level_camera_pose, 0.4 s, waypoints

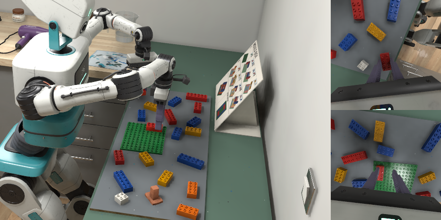R 62 960 1561, 0 100 0, -14 0 -99, 48. L -26 969 1857, 0 100 0, -93 0 -37, 30. Base. Camera 1024, 4 50 87, 100 -9 0
R516740640500600500486500401048 L493742714500600500407500463030 B500500500

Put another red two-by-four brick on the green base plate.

R536737610500600500467500405048 L494737689501600500431501428020
